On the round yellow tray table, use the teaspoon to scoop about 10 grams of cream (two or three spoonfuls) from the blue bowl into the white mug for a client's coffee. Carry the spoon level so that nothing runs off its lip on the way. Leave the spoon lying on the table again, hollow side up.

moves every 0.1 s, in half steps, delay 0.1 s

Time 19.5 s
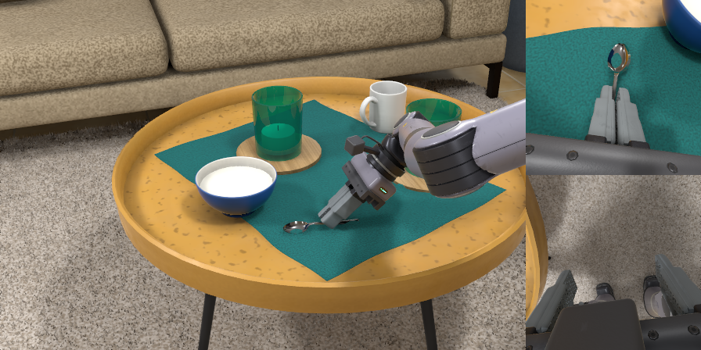C531 R661649561500600501597500524094e732583551 L524681509430571488477493597006e559618448

L500448500490500498500
L500428500486500496500
L497418503486500496500
L494422502486502496500
L485442508489508499500
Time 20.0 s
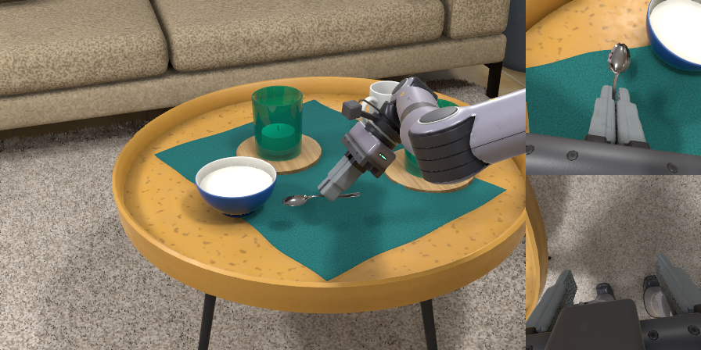C531 R661649561500600501597500524094e732583551 L524665509432571482477503597006e557613448

L475462514492516499500
L461484519493526501500
L449498524496532501500
L443506526497536503500
L442506528497536503500
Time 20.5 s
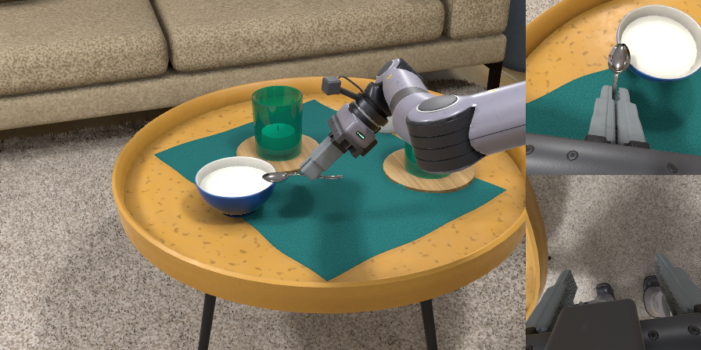C531 R661649561500600501597500524094e732583551 L515659514429570491497510599006e556609448

L437506529497538503500
L437506529499538501500
L436506527500538503500
L437506529498536504500
L443506526498532504500
